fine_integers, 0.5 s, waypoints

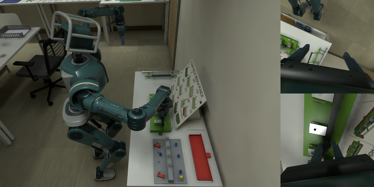R 478 -217 62, 0 0 -100, 97 24 0, 31. L 304 321 356, 0 0 -100, 0 100 0, 110. Base. Camera 217 -1004 1007, 11 73 -67, 98 -19 -4
47813,-21665,6216,19380,24654,-26,3055,30427,32069,35598,2,-31416,-3,11000,0,0,0

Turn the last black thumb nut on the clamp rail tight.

47827,-21681,6219,2550,31296,-157,3055,30426,32079,35590,3,-31418,0,11000,-12,-17,-1
